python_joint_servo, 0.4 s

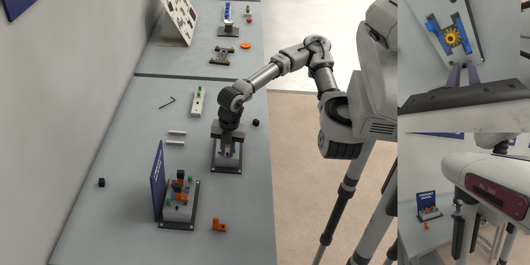R joints 83 105 -89 135 -79 80 144, 567 -85 68, 0 0 -100, -100 5 0, 18. Torso joints 624. Base. Camera 474 860 952, 15 -75 -64, -98 -20 0
arm.servo_j([1.444, 1.838, -1.561, 2.357, -1.371, 1.395, 2.520])
arm.gripper.move(0.018)
torso.move(0.624)
base.move(0.000, 0.000, 0.000)

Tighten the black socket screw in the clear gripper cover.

arm.servo_j([1.442, 1.771, -1.532, 2.361, -1.404, 1.460, 1.601])
